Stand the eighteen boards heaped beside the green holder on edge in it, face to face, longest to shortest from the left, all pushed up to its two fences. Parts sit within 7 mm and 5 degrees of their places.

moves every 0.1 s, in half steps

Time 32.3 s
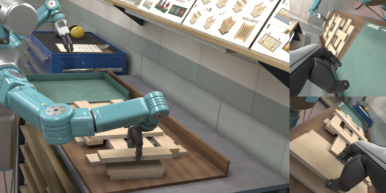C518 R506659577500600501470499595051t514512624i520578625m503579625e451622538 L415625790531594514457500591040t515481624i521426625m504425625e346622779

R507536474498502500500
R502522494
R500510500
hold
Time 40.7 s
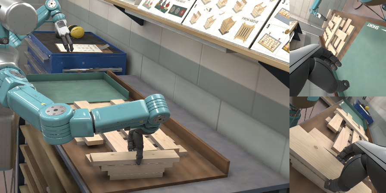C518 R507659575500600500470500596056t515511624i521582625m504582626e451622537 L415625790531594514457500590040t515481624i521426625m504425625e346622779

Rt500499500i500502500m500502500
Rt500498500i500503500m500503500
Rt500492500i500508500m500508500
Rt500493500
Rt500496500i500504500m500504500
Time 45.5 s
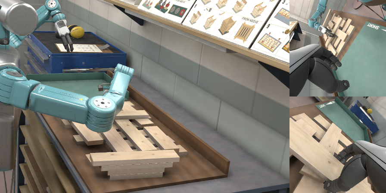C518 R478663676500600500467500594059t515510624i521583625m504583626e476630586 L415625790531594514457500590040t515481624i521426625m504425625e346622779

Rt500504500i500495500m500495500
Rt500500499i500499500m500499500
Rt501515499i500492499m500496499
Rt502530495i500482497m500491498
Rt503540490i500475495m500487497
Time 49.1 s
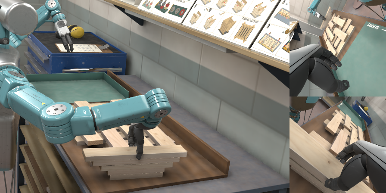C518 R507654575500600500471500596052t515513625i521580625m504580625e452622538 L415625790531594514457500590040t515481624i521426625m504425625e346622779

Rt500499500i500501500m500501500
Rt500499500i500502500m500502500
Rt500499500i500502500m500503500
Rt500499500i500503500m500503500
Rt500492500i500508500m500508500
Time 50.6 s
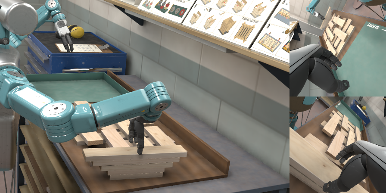C518 R507648576500600500474500597068t515505625i521588625m504588626e452620538 L415625790531594514457500590040t515481624i521426625m504425625e346622779

R500474544500528500500
R502492552500534502500
R506496558500538500500
R506496562502538500500
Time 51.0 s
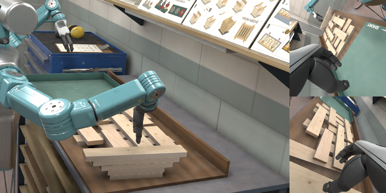C518 R508644587500600499497501600068t515505625i521588625m504588626e451619537 L415625790531594514457500590040t515481624i521426625m504425625e346622779

R506496562502538500500
R506496560500538500500
R504498560500538498500
R500500556500538498500
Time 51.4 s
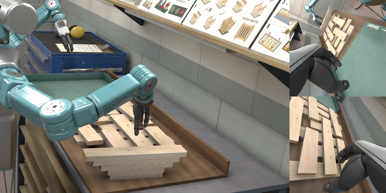C518 R509643600500600499525501597068t515505625i521588625m504588626e451619538 L415625790531594514457500590040t515481624i521426625m504425625e346622779

R494504550502536500500
R488506544502536500500
R483512537502538500500
R477514531500538500500
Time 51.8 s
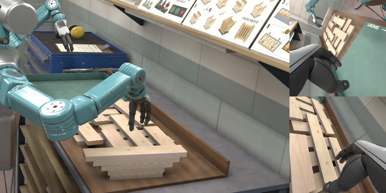C518 R507645609500600500551500586068t515505625i521588625m504588626e451619538 L415625790531594514457500590040t515481624i521426625m504425625e346622779

R471518527500538500500
R467520525500538500500
R465524521500538500500
R463524519502538500500
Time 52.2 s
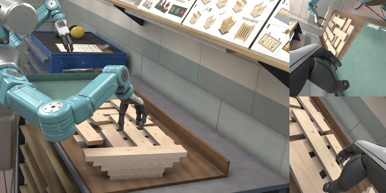C518 R500649615500600499573501569068t515505625i521588625m504588626e450620536 L415625790531594514457500590040t515481624i521426625m504425625e346622779

R461524517502538500500
R463524519500536500500
R465522521500534500500
R473516517500530500500
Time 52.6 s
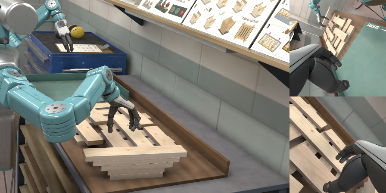C518 R492654619500600500588500547068t515505625i521588625m504588626e451621538 L415625790531594514457500590040t515481624i521426625m504425625e346622779

R482510511500522500500e516500513
R490506506500512500500
hold
hold
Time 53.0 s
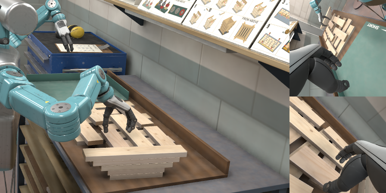C518 R490656620500600500593500537068t515505625i521588625m504588626e454621540 L415625790531594514457500590040t515481624i521426625m504425625e346622779

hold
R500530500
R500558500
R500556500
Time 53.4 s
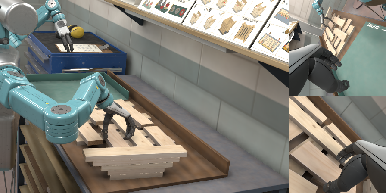C518 R490663620500600499593500538068t515505625i521588625m504588626e453622539 L415625790531594514457500590040t515481624i521426625m504425625e346622779

R500538500
R500520500
hold
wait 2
Rt500504500i500495500m500495500
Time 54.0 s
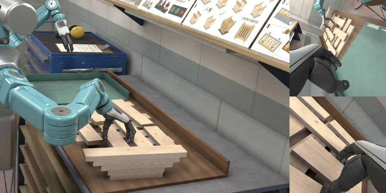C518 R490667620500600500593500538068t515505625i521588625m504588626e452624539 L415625790531594514457500590040t515481624i521426625m504425625e346622779

R500502500
Rt500504500i500495500m500495500
Rt500504500i500495500m500495500
Ri500495500m500495500
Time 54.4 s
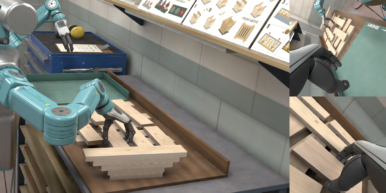C518 R490667620500600500593500538058t515509625i521582625m504582626e452624539 L415625790531594514457500590040t515481624i521426625m504425625e346622779

Rt500504500i500495500m500495500
Rt500506500m500498500
Rt501521497i499488498m500494498
Rt502536492i499479496m500489497
Rt503539490i499476495m500487497
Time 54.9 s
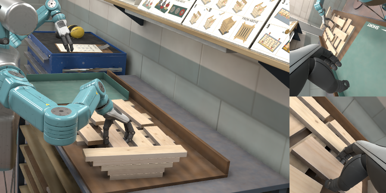C518 R490667620500600500593500538052t515513624i521579625m504580625e452624539 L415625790531594514457500590040t515481624i521426625m504425625e346622779

R500496500t503540489i500473494m500484496
R498490502
R492470512500496500500
R483452527500488500500
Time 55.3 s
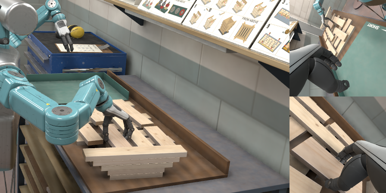C518 R488663622500600500592500540051t515513625i522579625m504579625e453623540 L415625790531594514457500590040t515481624i521426625m504425625e346622779

R468456551500478500500
R455472570500470500500
R447488584500466502500e550506560
R443496590500464500500e551506570
